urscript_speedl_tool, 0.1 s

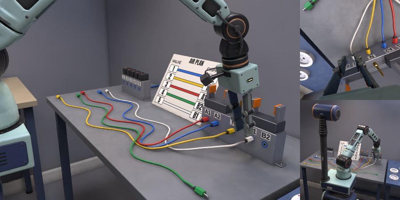R 258 312 723, 24 97 11, -38 -1 92, 30. Base. Camera 422, 0 31 95, 100 0 0

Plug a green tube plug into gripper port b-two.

speedl(in_tool([0.079, -0.056, -0.043, 0.17, -0.02, 0.63]), a=5)
rq_move(200)
set_base([0.000, 0.000, 0.00])
